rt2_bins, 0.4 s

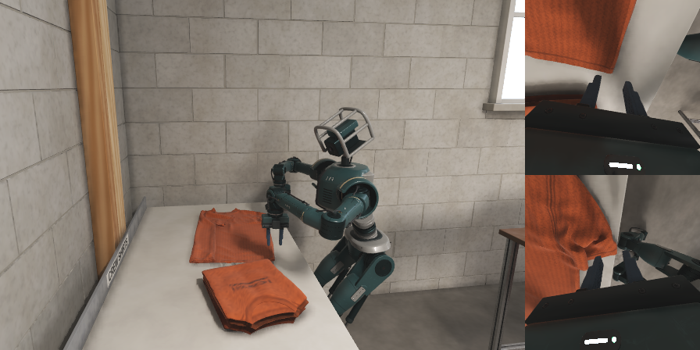R 289 -255 883, -4 1 -100, -93 -36 4, 35. L 405 217 886, 1 -1 -100, -100 6 -1, 40. Base. Camera 670 1663 1527, -14 -96 -23, -99 14 0

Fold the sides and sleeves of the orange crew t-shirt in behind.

0 129 128 124 128 128 128 173 129 127 124 128 128 128 163 128 128 128
